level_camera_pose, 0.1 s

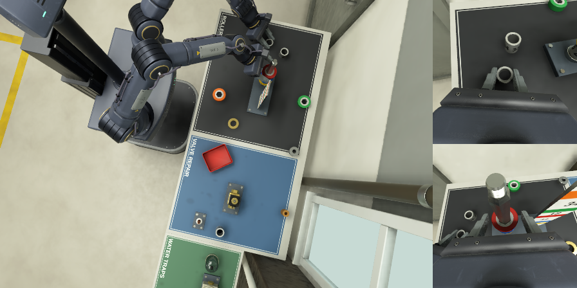R 211 1102 397, 69 70 -17, -23 0 -97, 72. L 238 1234 579, 62 71 -34, -49 0 -87, 34. Base. Camera 1252, 0 100 9, 100 0 0
R553776349569570483477500403072 L560809395562571466451500413034 B500500500

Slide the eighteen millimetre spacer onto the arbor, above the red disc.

R551775350 L560807395562571466452500412029
